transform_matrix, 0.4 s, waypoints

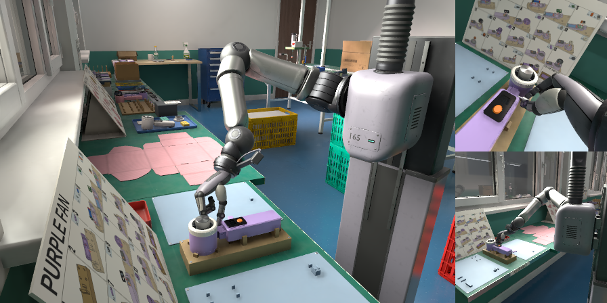R 519 -104 61, 14 45 -88, 96 -29 1, 0, tips 13 32 104, 13 50 105, 5 38 54, -9 36 48. Base. Camera 878 379 448, -59 -73 -35, -78 63 1
matrix: 0.257 0.956 0.143 0.519 0.844 -0.295 0.448 -0.104 0.471 0.006 -0.882 0.061; gripper: 0.000; thumb: 0.013 0.032 0.104; index: 0.013 0.050 0.105; middle: 0.005 0.038 0.054; ring: -0.009 0.036 0.048
base: 0.000 0.000 0.000

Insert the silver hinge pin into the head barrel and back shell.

matrix: 0.257 0.956 0.144 0.519 0.844 -0.294 0.448 -0.104 0.471 0.006 -0.882 0.061; gripper: 0.004; thumb: 0.013 0.028 0.104; index: 0.013 0.054 0.105
